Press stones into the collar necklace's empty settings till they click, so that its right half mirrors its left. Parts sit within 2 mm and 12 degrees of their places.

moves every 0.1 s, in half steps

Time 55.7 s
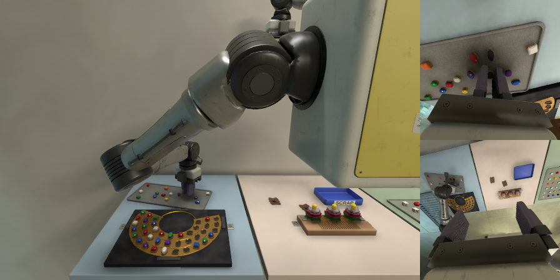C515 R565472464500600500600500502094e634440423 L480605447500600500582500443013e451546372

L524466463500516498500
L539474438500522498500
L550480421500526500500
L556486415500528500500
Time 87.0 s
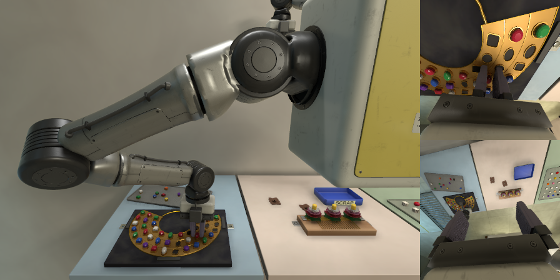C515 R565472464500600500600500503094e634440423 L493605386500600500600500491014e434528339

L500480500
L500484498
hold
L500500500
L500502500500500500485
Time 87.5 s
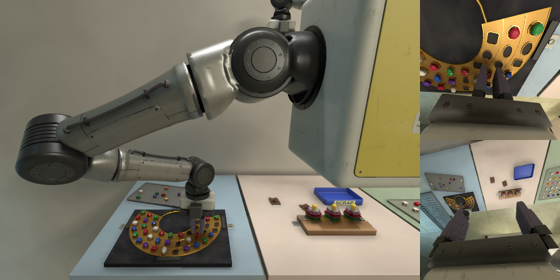C515 R565472464500600500600500502094e634440423 L493603386500600500600500491014e433526339

hold
L500500500
hold
hold
hold
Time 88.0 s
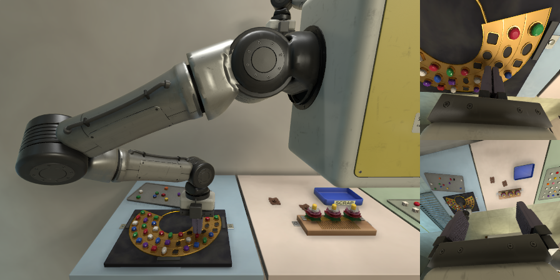C515 R565472464500600500600500502094e634440423 L493603386500600500600500491000e433527339

hold
L500506500
L498514500
L500520500
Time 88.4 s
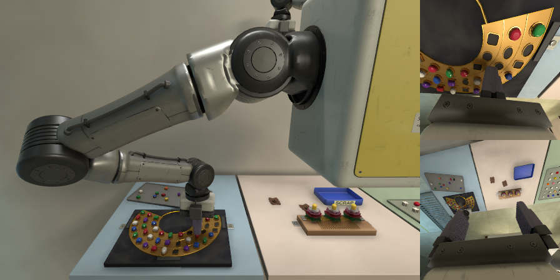C515 R565472464500600500600500503094e634440423 L493604386500600500600500491000e434527339

L500522500
L500528500
L500530500
hold
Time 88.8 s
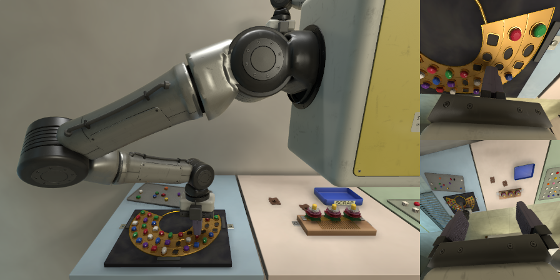C515 R564472464500600500600500503094e634440423 L493604386500600499600500491000e434528339

L500530500502500500500
hold
hold
L500502500
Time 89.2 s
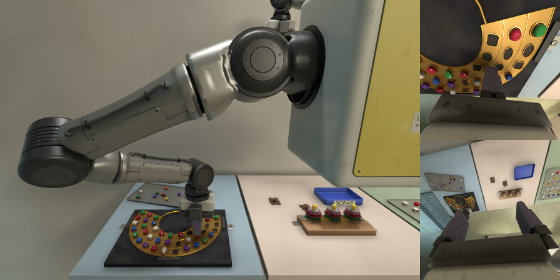C515 R564472464500600500600500502094e634440423 L493604386500600499600500491000e434528339

L496476502504500502521
L483468519504506500500
L464474538502514500500
L447486563502518500500
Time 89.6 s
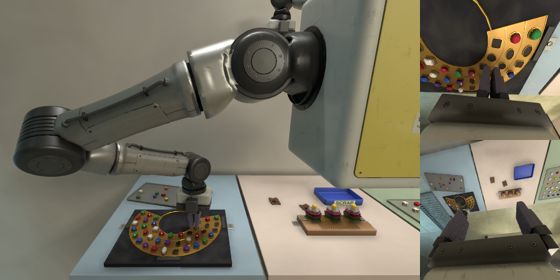C515 R565472464500600500600500503094e634440423 L489600390500600500599500486010e432522341

L436492579500520500500
L426496588500522500500
L424498590500522500500
L424498588500522500500
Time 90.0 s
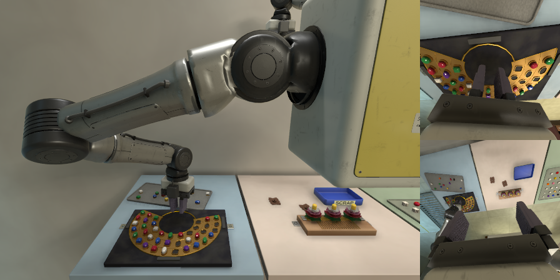C515 R565472464500600500600500502094e634440423 L474598408500600500596500471021e431520346

L424500588502522500500
L424502588502522500500
L426504586500522502500
L426506586500522502500
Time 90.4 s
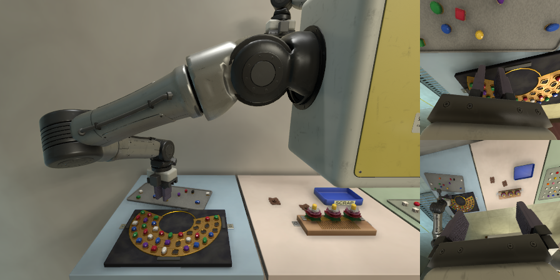C515 R565472464500600500600500503094e634440423 L458599426500600500590500456021e434526353

L426506586500522502500
L424508588500522500500
L426508588502522500500
L432510579502522502500
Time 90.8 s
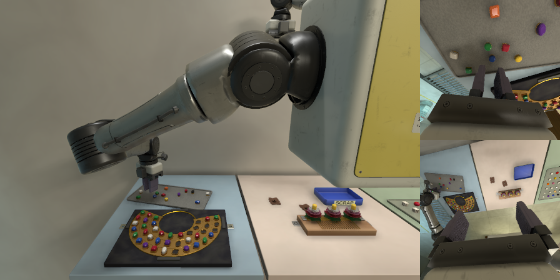C515 R565472464500600500600500503094e634440423 L442600445501600500582499442021e440533366

L439512569500522504500
L455514552500518502500
L472514535500512502500
L485518517500506502500
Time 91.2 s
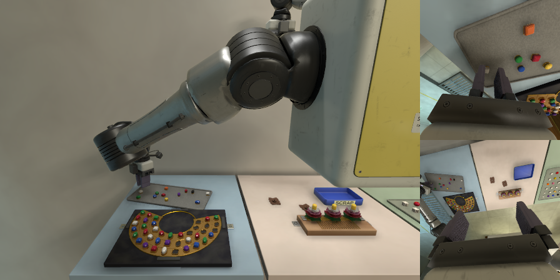C515 R565472464500600500600500502094e634440423 L431602456501600500574499432021e447536379

L494520504
L500514500
hold
hold
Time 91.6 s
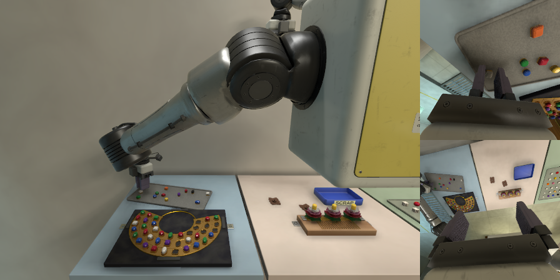C515 R565472464500600500600500503094e634440423 L431605457500600500573500432021e448537380

hold
L500510500
L500520500500502500500
L500520500
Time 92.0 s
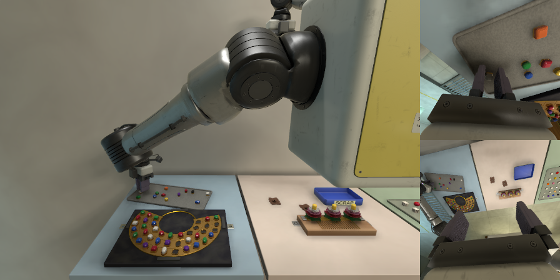C515 R565472464500600500600500502094e634440423 L431608457500600500572500431021e449538381

L500512500
hold
hold
L500500500500500500479
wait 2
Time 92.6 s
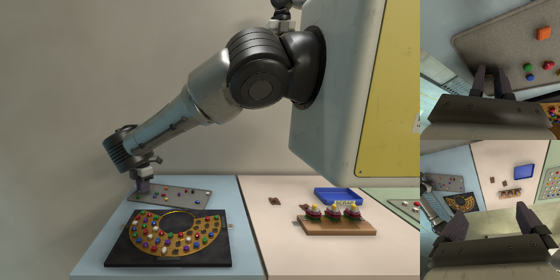C515 R565472464500600500600500502094e634440423 L431609457500600500572500431021e450539381

hold
hold
hold
hold
hold
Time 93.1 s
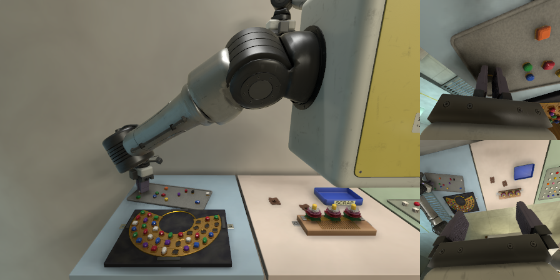C515 R565472464500600500600500502094e634440423 L431609457500600500572500431012e450539381

L500482500
L502464496500498500500
L511462481500492500500
L528472465500488500500
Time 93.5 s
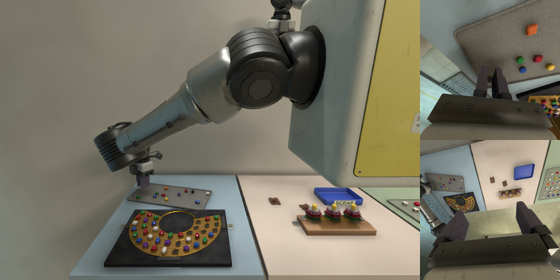C515 R565472464500600500600500503094e634440423 L433602455500600501575500434012e446537378

L549482441500484500500
L562484425500480500500
L568486417498478498500e460466428
L568488417498478498500
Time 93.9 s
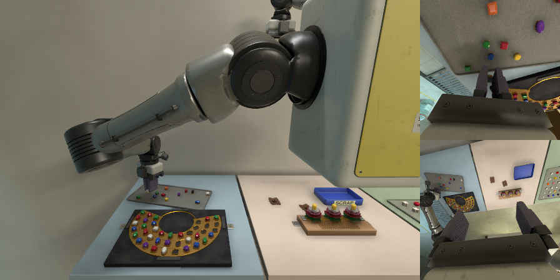C515 R565472464500600500600500503094e634440423 L446599439499600500584501445012e438532362

L568492419500478498500
L570494418500478498500
L570496416500476498500
L568498419500476498500
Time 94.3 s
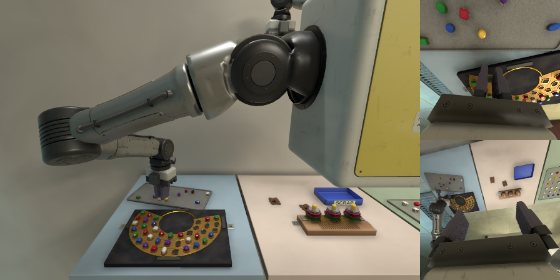C515 R565472464500600500600500502094e634440423 L461597422500600501592501460012e433524351

L568500419498478500500
L568502417498478500500
L570504416500478498500
L568506419500478498500
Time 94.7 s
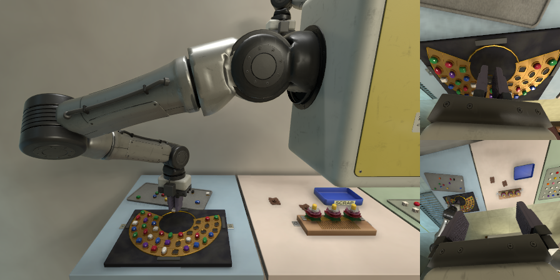C515 R565472464500600500600500502094e634440423 L475598404500600501597500476012e430518345

L562508427500478500500
L555510435500478500500
L542514450498482498500
L526516467498488500500
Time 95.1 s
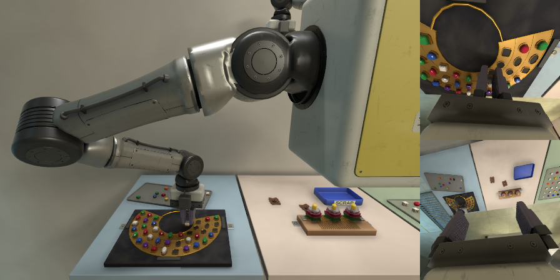C515 R565472464500600500600500502094e634440423 L486600392500600500599500490012e431519342

L513518485500494500500
L504520496
L500514500
hold
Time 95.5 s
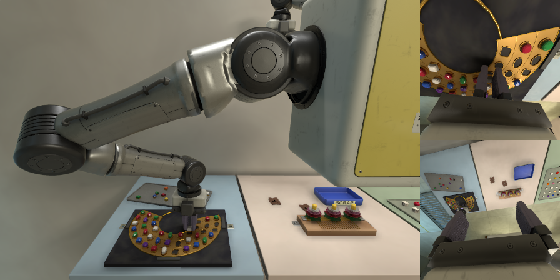C515 R565472464500600500600500502094e634440423 L487603391500600500600500491012e432523341

hold
hold
L500504500
L500510500
L500510500
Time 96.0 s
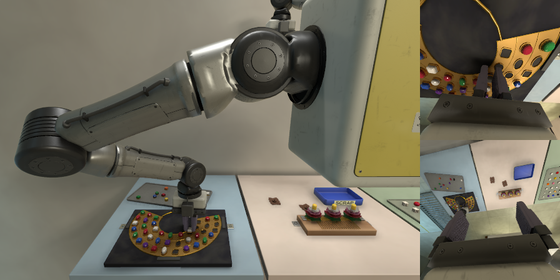C515 R565472464500600500600500503094e634440423 L487605391500600500600500491012e432524341

L500508500500500500510
L498504500500500500504
L500502500
hold
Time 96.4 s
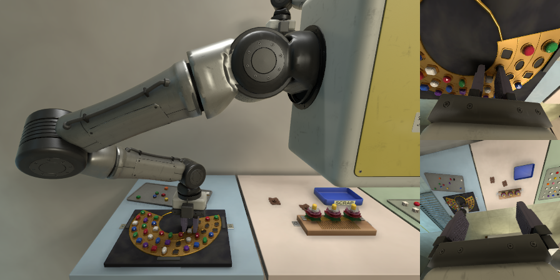C515 R565472464500600500600500502094e634440423 L487605391500600500600500491022e433524341

hold
hold
L500498500
L500490500
L500480500
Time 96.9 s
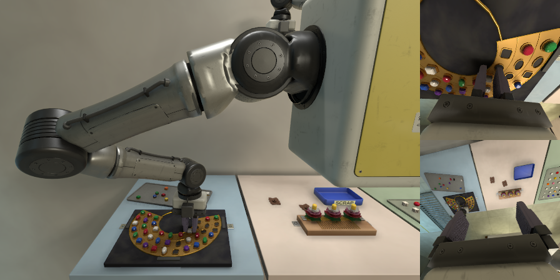C515 R565472464500600500600500502094e634440423 L487605391500600500600500491016e432524341

L498484500
hold
hold
L502500500500500500483
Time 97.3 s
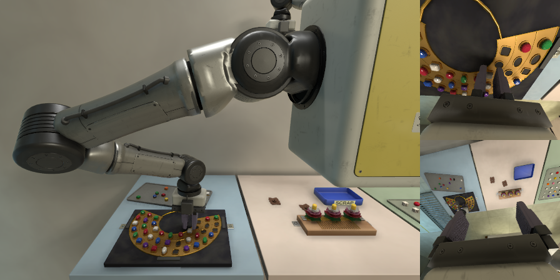C515 R565472464500600500600500502094e634440423 L487603391500600500600500491016e432522341

L500500500
hold
hold
hold
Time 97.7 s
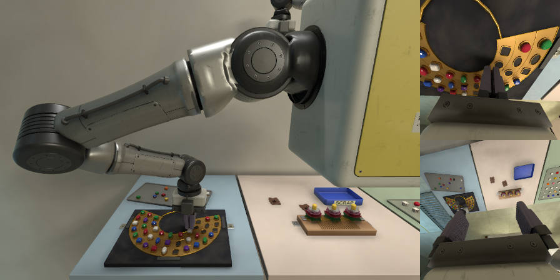C515 R565472464500600500600500502094e634440423 L487603391500600500600500491000e432522341

hold
L500502500
L500508500
L500514500
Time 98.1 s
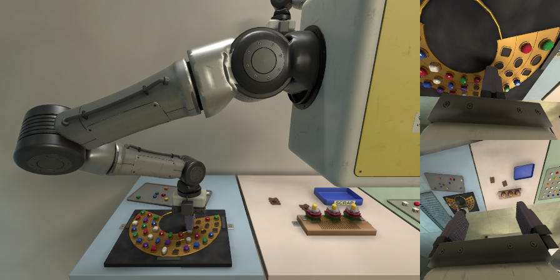C515 R565472464500600500600500502094e634440423 L487604391500600500600500491000e432523341

L502518500
L502524500
L502528500
L502530500
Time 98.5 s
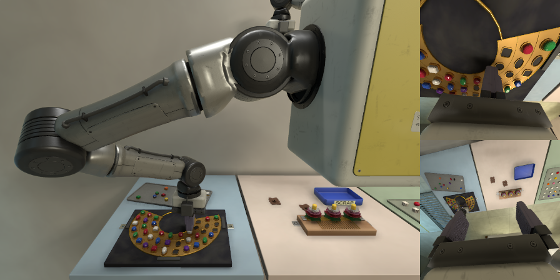C515 R564472464500600500600500503094e634440423 L487604391500600499600500491000e432524341

hold
L502530500
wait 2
L502502500
L500476502504500500521
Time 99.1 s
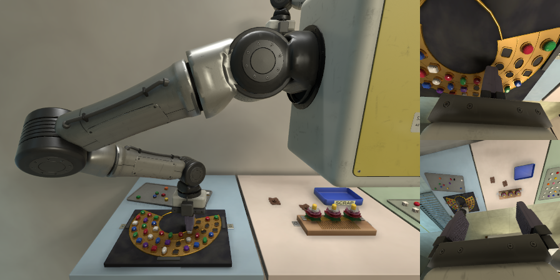C515 R565472464500600500600500502094e634440423 L487604391500600499600500491000e432524341

L489468519504506500500
L474474539502512500500
L461486566500518500500
L452492580500520500500
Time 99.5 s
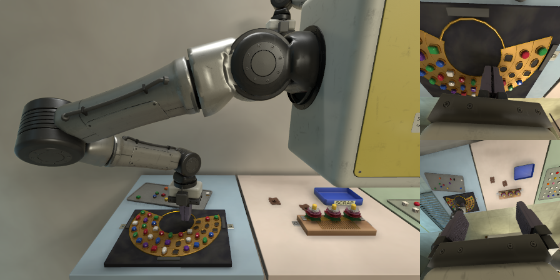C515 R565472464500600500600500503094e634440423 L482599398500600500599500483006e431520344

L446496589500520500500
L444498589500522500500
L446500589500522500500
L446502589502522500500
